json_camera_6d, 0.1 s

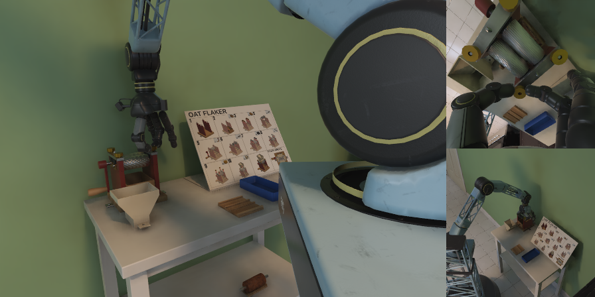R -223 3 899, 5 98 21, 26 -22 94, 18, tips 0 -23 158, 30 99 174, 0 18 160, -30 99 174. Base. Camera 1155, -4 -98 -22
{"arm": {"position": [-0.223, 0.003, 0.899], "rotation": [-0.964, -0.009, 0.265, 0.261, -0.219, 0.940], "gripper": 0.018, "thumb": [0.000, -0.023, 0.158], "index": [0.030, 0.099, 0.174], "middle": [0.000, 0.018, 0.160], "ring": [-0.030, 0.099, 0.174]}, "base": [0.000, 0.000, 0.000]}

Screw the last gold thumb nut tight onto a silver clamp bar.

{"arm": {"position": [-0.222, 0.003, 0.899], "rotation": [-0.944, -0.024, 0.330, 0.327, -0.217, 0.920], "gripper": 0.003, "thumb": [0.000, -0.021, 0.157], "index": [0.030, 0.101, 0.173], "middle": [0.000, 0.014, 0.158], "ring": [-0.030, 0.100, 0.173]}, "base": [0.000, 0.000, 0.000]}
